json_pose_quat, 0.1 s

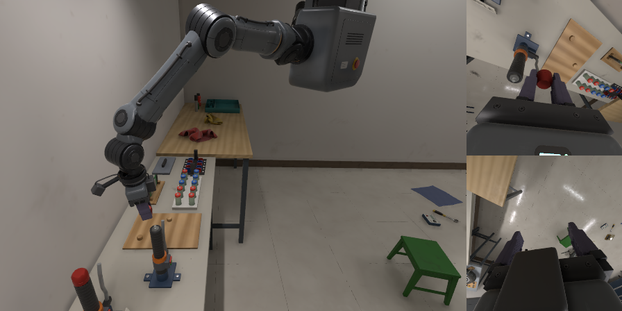R 448 -431 1351, 0 0 -100, 0 -100 0, 94. L 66 778 1015, 8 -16 -98, 92 -37 14, 31. Base. Camera -512 975 1487, 65 -61 -45, -67 -74 3
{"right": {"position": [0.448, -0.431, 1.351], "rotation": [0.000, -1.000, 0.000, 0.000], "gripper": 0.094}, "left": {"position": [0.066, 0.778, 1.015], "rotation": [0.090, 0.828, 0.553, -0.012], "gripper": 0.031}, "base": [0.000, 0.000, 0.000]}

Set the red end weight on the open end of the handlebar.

{"left": {"position": [0.052, 0.778, 1.025], "rotation": [0.091, 0.702, 0.705, -0.026], "gripper": 0.026}}
